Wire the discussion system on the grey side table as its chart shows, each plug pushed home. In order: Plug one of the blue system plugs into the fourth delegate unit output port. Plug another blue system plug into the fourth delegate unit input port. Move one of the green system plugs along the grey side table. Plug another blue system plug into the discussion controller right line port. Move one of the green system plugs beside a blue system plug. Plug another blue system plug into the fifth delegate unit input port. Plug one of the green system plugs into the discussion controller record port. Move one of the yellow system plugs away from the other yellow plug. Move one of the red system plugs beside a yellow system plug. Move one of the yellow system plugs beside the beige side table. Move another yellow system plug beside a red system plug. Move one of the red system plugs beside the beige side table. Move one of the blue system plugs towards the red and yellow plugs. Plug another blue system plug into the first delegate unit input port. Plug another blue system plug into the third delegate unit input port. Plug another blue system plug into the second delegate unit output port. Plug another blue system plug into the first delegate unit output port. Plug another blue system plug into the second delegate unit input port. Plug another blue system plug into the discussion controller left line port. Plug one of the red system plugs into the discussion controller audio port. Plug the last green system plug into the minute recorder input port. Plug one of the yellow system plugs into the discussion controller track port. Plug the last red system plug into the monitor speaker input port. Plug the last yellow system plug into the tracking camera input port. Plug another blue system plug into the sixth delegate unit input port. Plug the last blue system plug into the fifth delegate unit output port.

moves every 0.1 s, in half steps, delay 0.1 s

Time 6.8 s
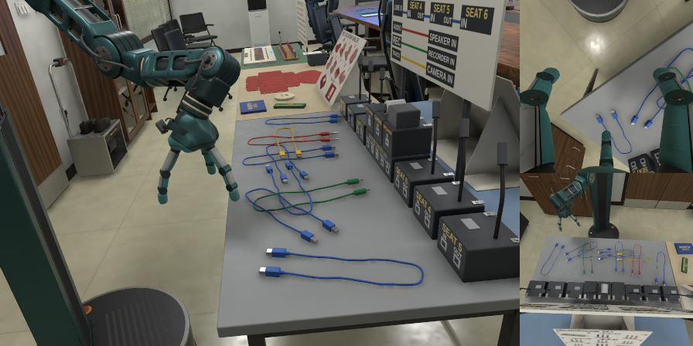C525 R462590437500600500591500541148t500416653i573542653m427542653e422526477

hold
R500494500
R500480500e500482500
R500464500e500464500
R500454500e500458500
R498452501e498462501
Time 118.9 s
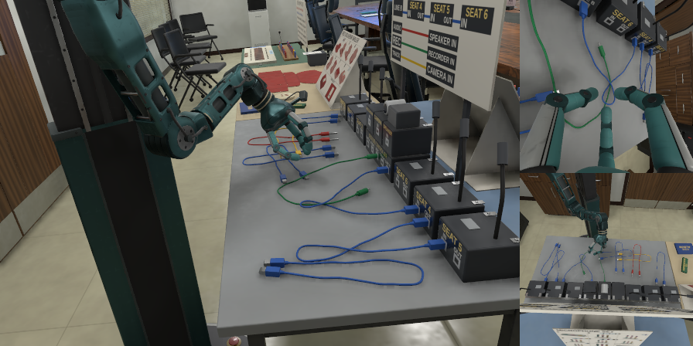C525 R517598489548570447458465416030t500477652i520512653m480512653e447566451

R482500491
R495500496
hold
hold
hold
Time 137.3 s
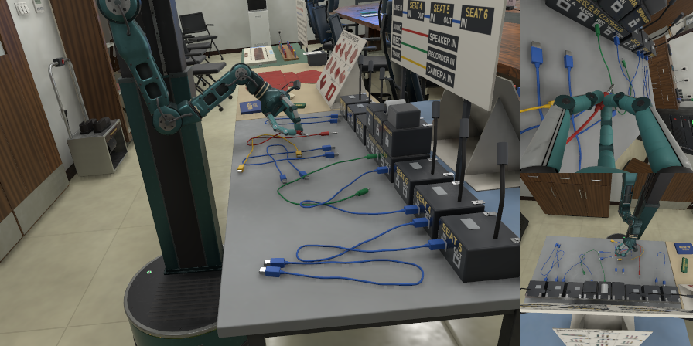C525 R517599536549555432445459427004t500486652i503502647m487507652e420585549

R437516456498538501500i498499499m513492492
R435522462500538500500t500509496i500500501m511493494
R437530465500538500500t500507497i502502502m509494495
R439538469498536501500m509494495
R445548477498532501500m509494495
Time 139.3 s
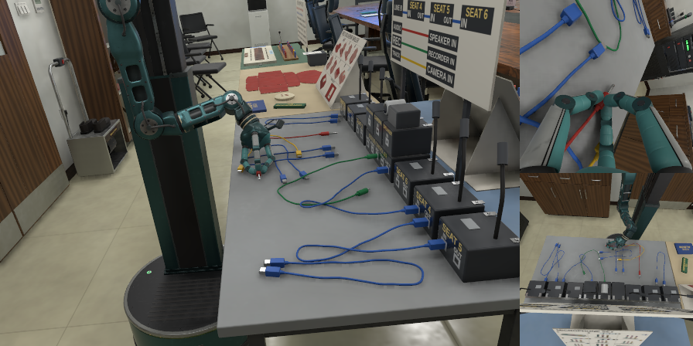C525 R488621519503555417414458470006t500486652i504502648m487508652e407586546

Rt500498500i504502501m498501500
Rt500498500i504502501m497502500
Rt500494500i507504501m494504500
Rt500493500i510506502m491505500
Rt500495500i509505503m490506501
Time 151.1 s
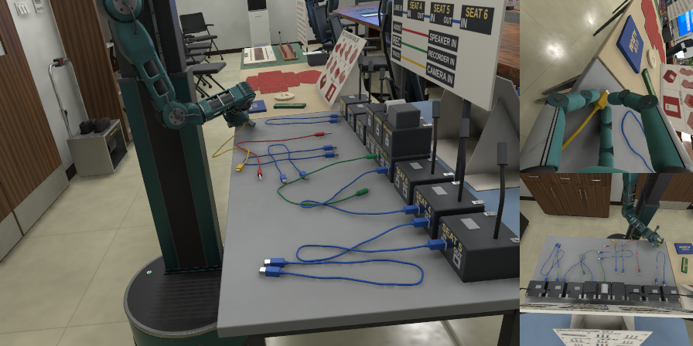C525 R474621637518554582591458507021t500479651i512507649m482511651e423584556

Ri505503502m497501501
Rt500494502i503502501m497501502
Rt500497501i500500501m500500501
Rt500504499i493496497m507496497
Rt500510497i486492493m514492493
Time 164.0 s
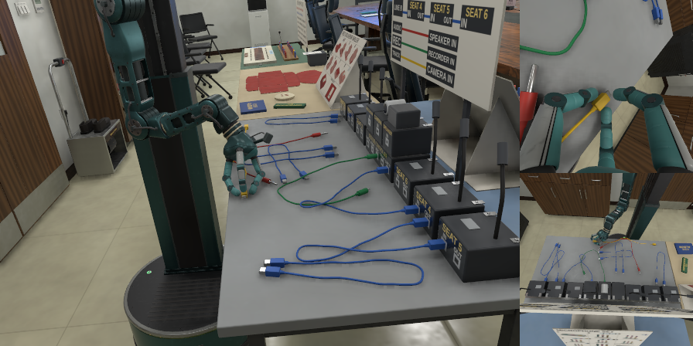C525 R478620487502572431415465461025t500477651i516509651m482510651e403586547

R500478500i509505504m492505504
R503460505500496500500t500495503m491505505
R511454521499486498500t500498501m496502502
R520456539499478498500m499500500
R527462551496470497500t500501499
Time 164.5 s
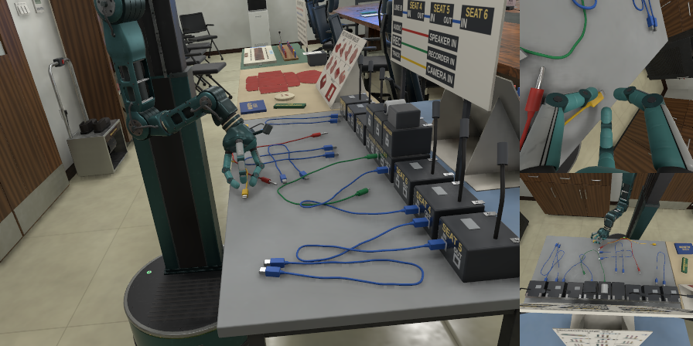C525 R479613489506572431416466457030t500476653i519511652m479512653e403586547

R530470557496466497500t500501500
R530480561498464496500
R531486563498464496500
R531492560498464496500
R531496560498464496500
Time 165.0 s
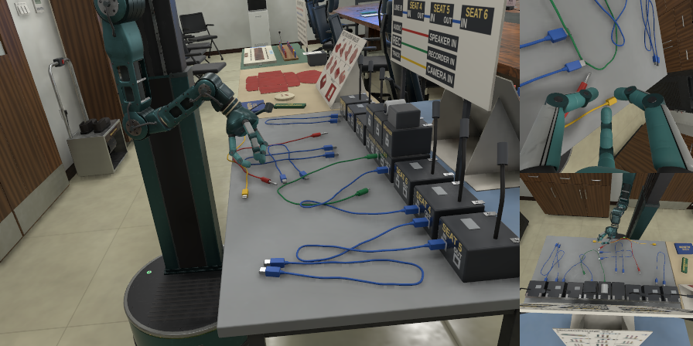C525 R488606505529570434433466434030t500477653i520511652m479512653e400586547

R530496561498464496500
R531498563498464496500
R531500563498464496500
R531500563498464496500
R531500563497462495500
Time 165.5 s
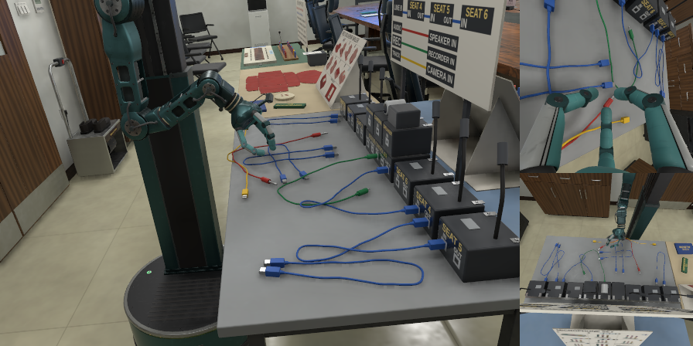C525 R497605523552567447458466416030t500477653i520511652m479512653e399586546

R531500563497462495500
R532500565498464496500
R533500564498464496500
R533500564497464495500
R532502565497464495500
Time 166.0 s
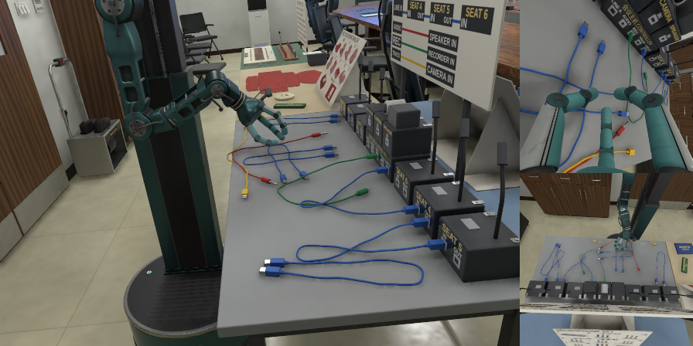C525 R506605542570563466488464407030t500477653i520511652m479512653e402586545

R532502565498464496500
R530504566498462496500
R532506565497462495500
R532508565497464495500
R530512566500464496500
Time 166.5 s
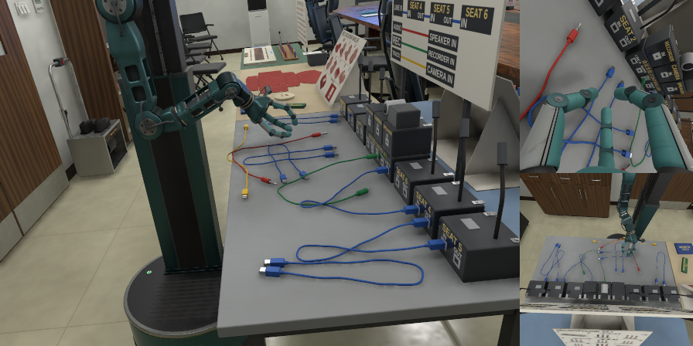C525 R515606560581559491518461410030t500477653i520511652m479512653e410586546

R529516564500464496500
R528522558498468496500
R524524551498472496500
R519520540499476498500
R513516529500482500500
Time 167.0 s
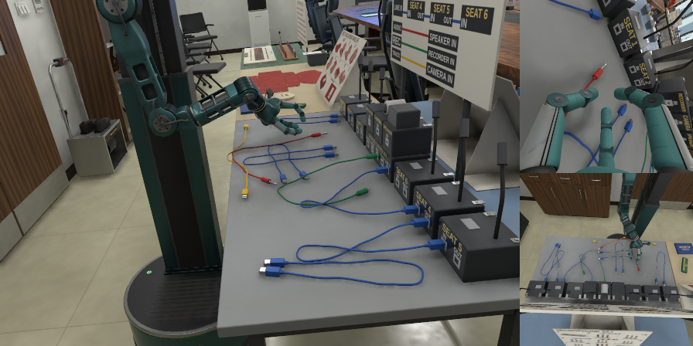C525 R523611578582555516543458420030t500477653i520511652m479512653e419585547

R506508515
hold
R499500498500500500500
R499500498
R503502501
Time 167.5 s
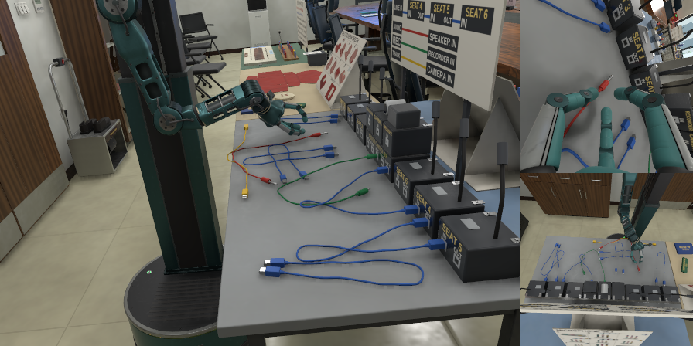C525 R525613582581555522549458424030t500477653i520511652m479512653e423584548

R517502502
R531502507500502500500
R539506509
R539514509499502498500
R533518507
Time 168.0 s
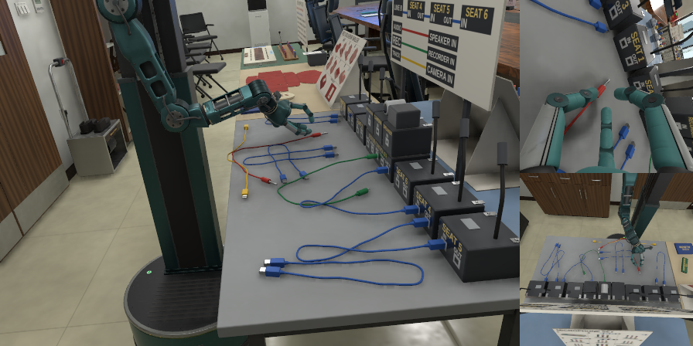C525 R532614584581555521548458423030t500477653i520511652m479512653e428583548

R525522505502502499500
R515522503
R508520503t500503500i498499500m503498500
R504516503t500504498i496498498m505497498
R503512501t500501500i499500500m501500500
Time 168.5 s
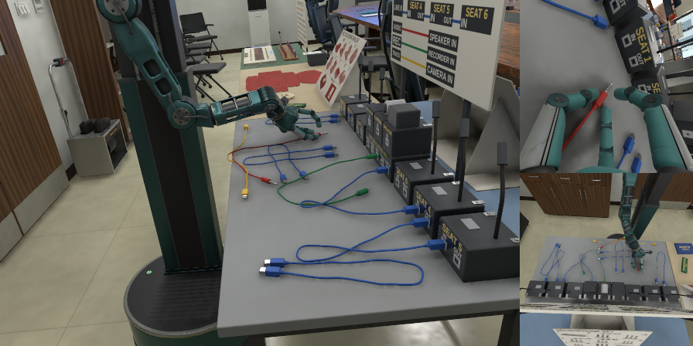C525 R537620585582554520547458422027t500479653i519511652m481511653e433582549

R500510500t500501500i499499500m501499500
R499508498t500504499i495497498m505497498
Ri494496497
Rt500503499i495497498m504497498
Rt500499501i501501501m499501501
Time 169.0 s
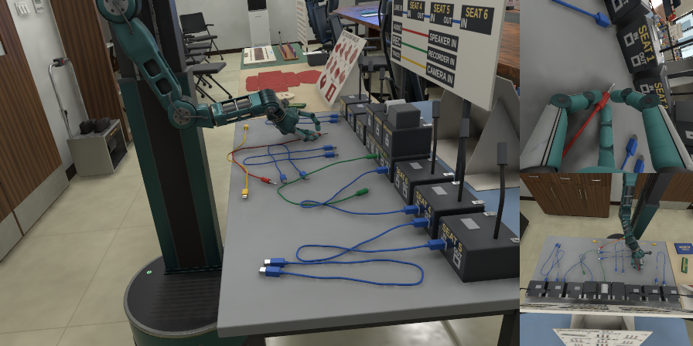C525 R537621585582554521547458422015t500484651i513507650m486508650e433582549

Rt500501500i499500500m502499500
Rt500502499m502499499
Rt500503499i497498499m504498498
hold
Rm503498499
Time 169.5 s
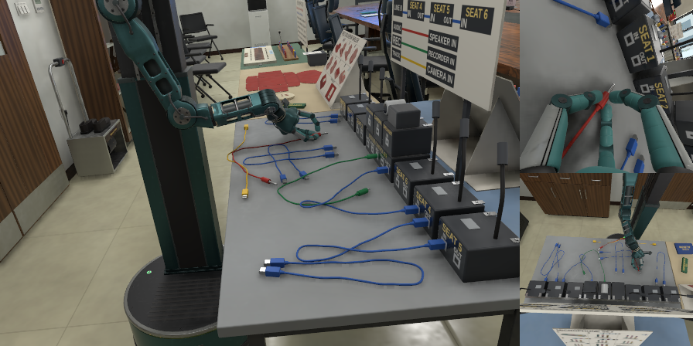C525 R537621585582554521547458423012t500484651i511506650m487508650e433582549

hold
Rt500503499i499499500m504498499
Rt500506497i495497497m508495496
Rt500508496i493496496m510494494
R498494505500496500500t500509496i494496496m510494494
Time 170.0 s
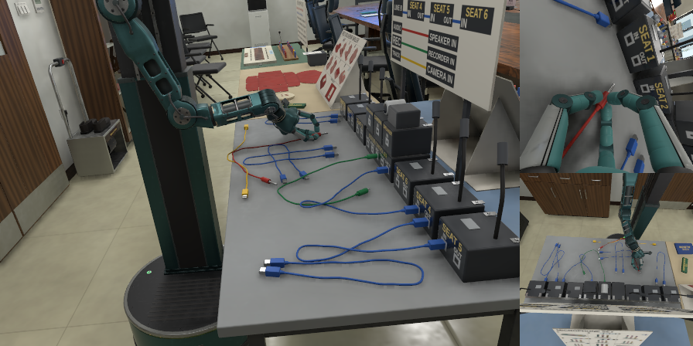C525 R537621585582554521547458423009t500485651i507504648m488507650e433582549

R497484515500492500500m510494495
R495470525500486500500t500506498i501501501m507496497
R493460531500480500500t500505498i503502502m506497497
R488454538500476500500t500503499i506503504m503498499
R482450548498472501500t500502499m502498499
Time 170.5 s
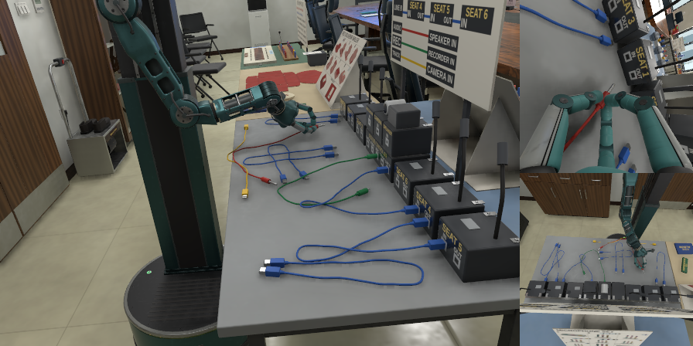C525 R536614591578554531557458429007t500485651i506503647m487507651e435581550

R474454559498468501500
R465460570500466500500t500504499i501500500m504497498
R451468575500466500500t500503499m504498498
R441472578500464500500m503498498
R434480577501464502500t500504498m504497498
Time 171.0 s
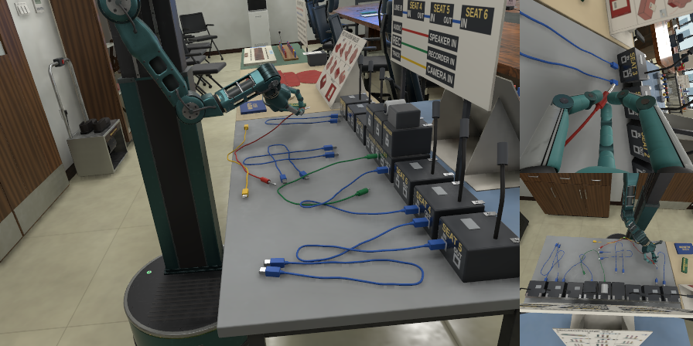C525 R525603610565555552576457450011t500485652i509505649m487508651e438579553

R428488574501466502500
R422502568500466500500
R419518560502464499500
R419534551502466499500
R422542545500472500500
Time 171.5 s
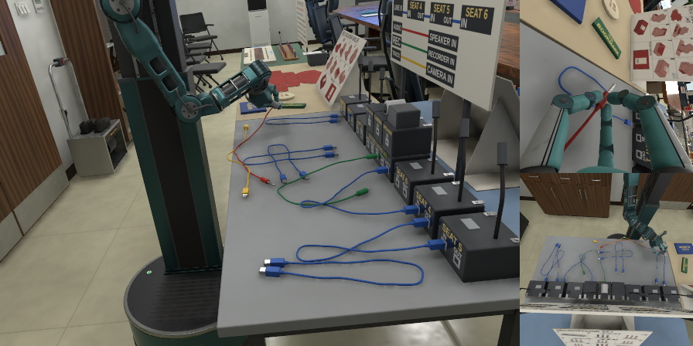C525 R503604629545554571588458477010t500485651i509505649m487508651e435580558

R429542537501480502500
R435540532501486502500
R449538524500490500500
R465538516500494500500
R481534507
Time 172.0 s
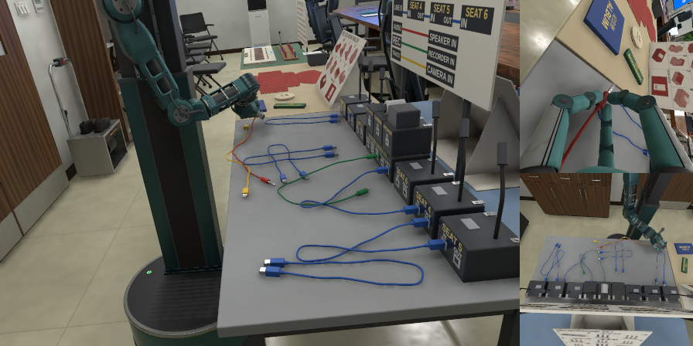C525 R486615638533554577590458491010t500485651i509505649m487508651e427583558

R494526501
R499518498
R502508499
R500502500
R500500500
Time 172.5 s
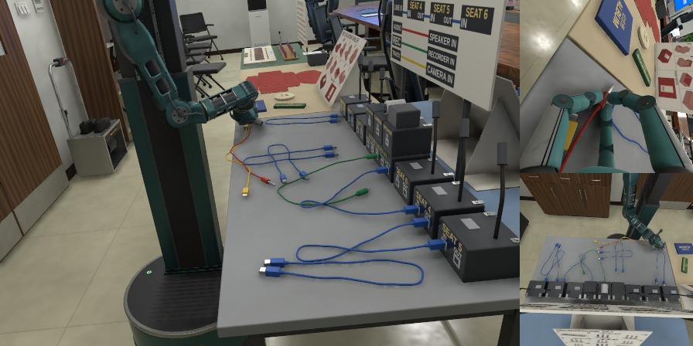C525 R485621638533554577590458491010t500485651i509505649m487508651e425583557

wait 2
Rt500503499
Rt500501499m502499499
Rt500499500m499500500
Ri501501500
Rt500499500i502501500m498501500
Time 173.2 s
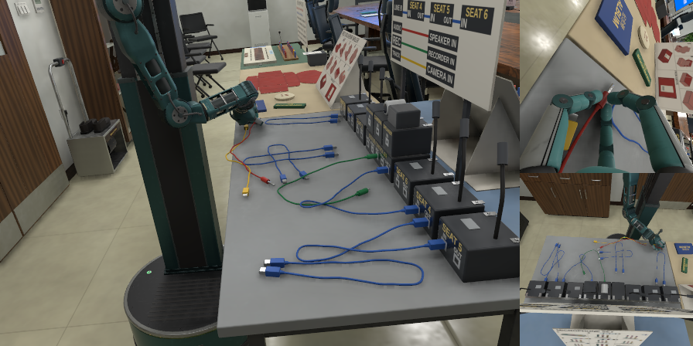C525 R484621638533555577590458491011t500484651i509505649m486508651e425583557

Rt500498500i503502500m498501500
Rt500496500i504502500m497502500
Rt500496500i505503501m497502500
Rt500496501i506503503m497502501
Ri506503503
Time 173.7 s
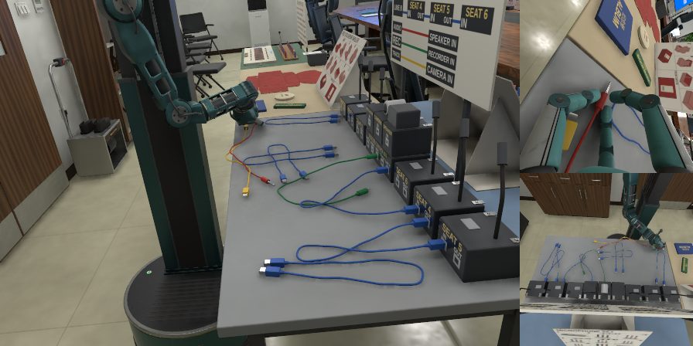C525 R485621638533554577590458491020t500480652i513508649m483510651e425583557

Rm498501501
Rt500497501
hold
hold
R500484500
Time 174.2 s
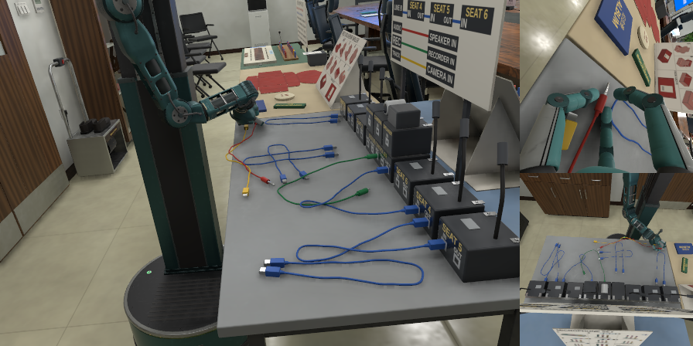C525 R485620638533554577590458491027t500478652i519511652m481511652e425583557

R501466497t500497501
R509456479500506500500t500499500
R523456457500516500500i501501500
R532460436500522500500t500501499
R536466422502526499500t500501500
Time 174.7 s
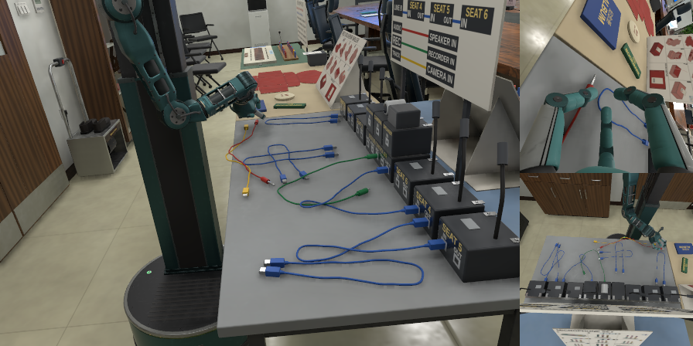C525 R488611632539555574589458484029t500476653i519511652m480511652e425583556

R539474414502530499500
R540482412500532500500
R540490412500532500500
R541494411499532498500
R541498409499532498500
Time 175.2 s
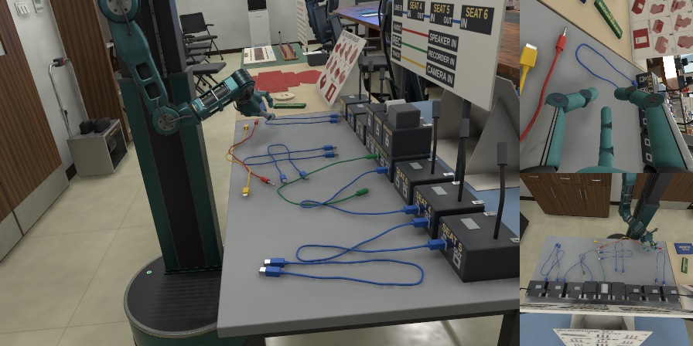C525 R499605607558554561581458460029t500477653i520511652m480511652e420585549

R541498409500532500500
R541498409500534500500
R541500411500534500500
R539502410498532501500
R539504410498532501500
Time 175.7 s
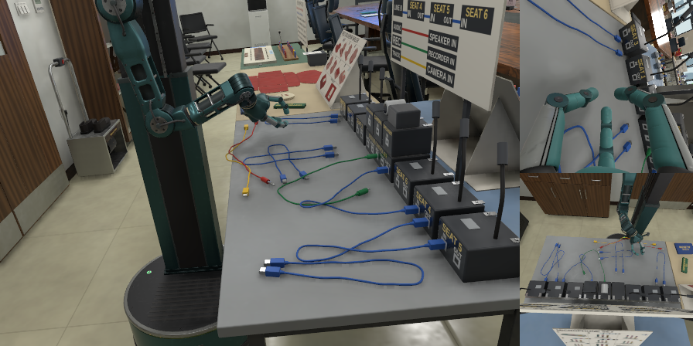C525 R511605581574554541565458437029t500477653i520511652m480511652e417585546

R539506410499532498500
R539508410499532498500
R539510410500532500500
R537516411500532500500
R534520419498530501500
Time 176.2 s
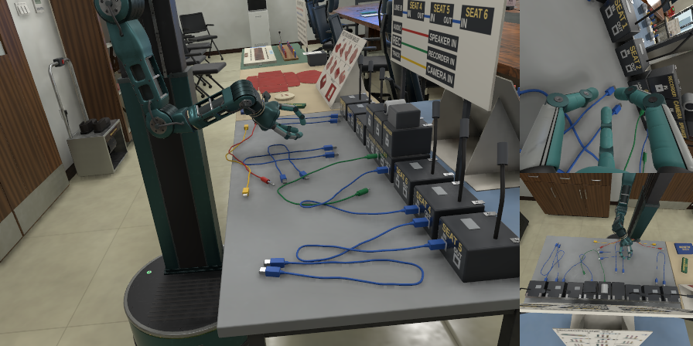C525 R522607556582554517544458420029t500477653i520511652m480511652e419585543

R529522431498526501500
R522518443500520500500
R516516458500514500500
R509510477498508501500
hold
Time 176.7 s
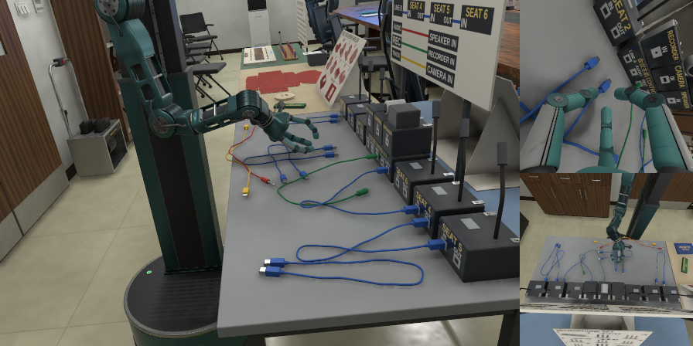C525 R529613539584555501528459414029t500477653i520511652m480511652e423584541

R500498500
hold
R503500501
R513500500
R527502500499502498500
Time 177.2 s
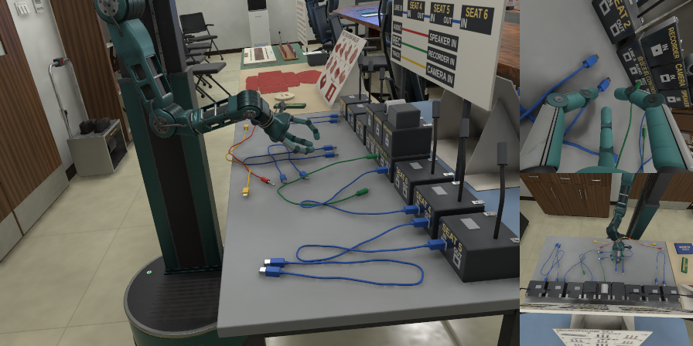C525 R530613539583555500528458414029t500477653i520511652m480511652e423584541

R538506500
R541510501502502499500
R536516499
R527520500
R518522500
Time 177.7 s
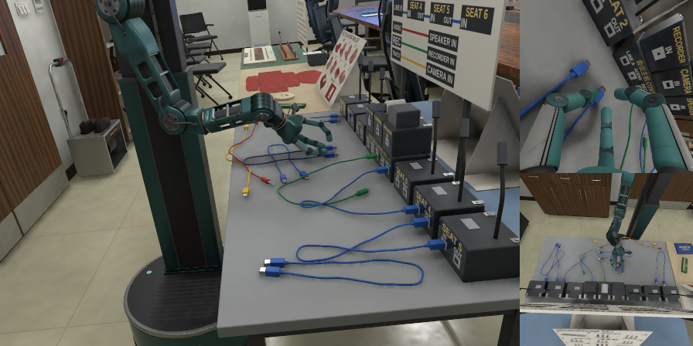C525 R539616539584554499526458413029t500477653i520511652m480511652e431582539

R511520499
R504516500
R504512500t500503500i498499500m502499500
R503508501t500505500i494496500m507496500
R500506500t500505500i491495500m504498500
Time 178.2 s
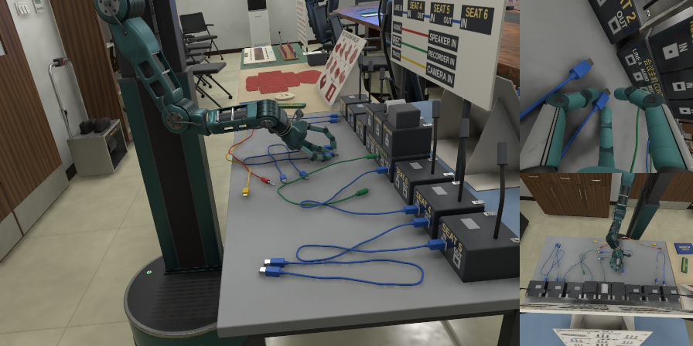C525 R542620539584554499526458413027t500479653i519511652m481511652e434581539

Rt500505500i496498500m504497500
R500502500500502500500t500505500i496498500
R500502500t500510495i489494493m513492493
Rt500518490i479488485m524486484
Rt500512493i488493492m517490489
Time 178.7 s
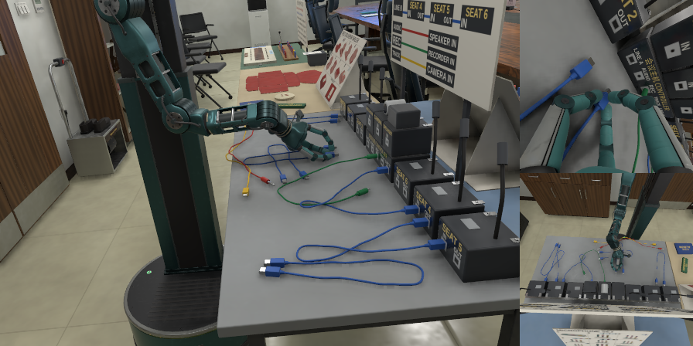C525 R542621539584554499526458413010t500485652i507504649m486508652e434581539

Rt500510495i498499499m515492491
Rt500513493i496498498m519489488
Rt500517491i492495495m523487485
R499498498t500518489i490494493m524486483
R498492492500504500500
R498486483500510500500i491495494
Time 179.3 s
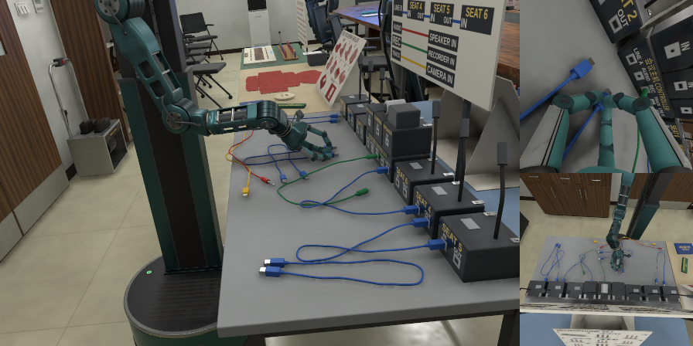C525 R542621539584554499526458413005t500485652i502501645m487508652e434581539

R497478477500514500500i491495493m524486483
R495472469500518500500
R493468461500524500500
R492464455500528500500
R488460447498530501500
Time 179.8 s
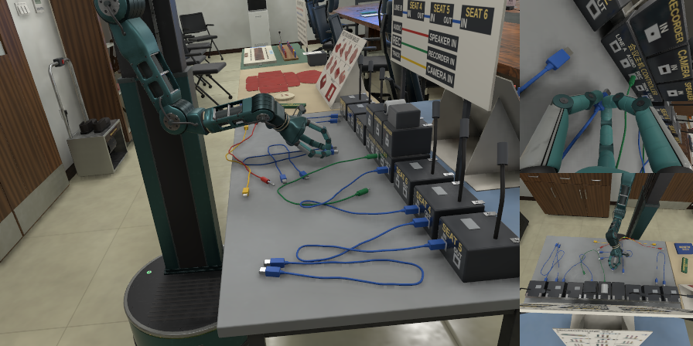C525 R541615531583554486512458410005t500485651i502501645m487508652e431582539

R484460443498534501500
R481464442500536500500
R477470442500536500500
R471474441500536500500i490495493m524485482
R464476440499536498500
